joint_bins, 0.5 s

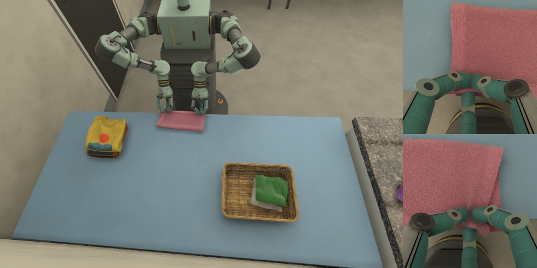R joints 111 17 -135 136 -158 81 50, 448 -103 825, 54 0 -84, -42 -86 -27, 7, tips 0 -10 145, 10 6 145, -11 6 145. L joints 105 21 -126 134 -161 89 40, 455 96 825, 55 -1 -84, 42 -86 28, 1, tips 0 8 145, 7 0 144, -7 -7 145. Torso joints 280. Base. Camera 1166 228 1835, -49 -10 -87, -8 99 -7

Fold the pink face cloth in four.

129 128 129 129 129 129 128 104 128 115 129 139 134 130 117 134 130 129 128 129 129 129 129 128 84 128 138 130 138 122 131 118 122 130 128 128 128 128
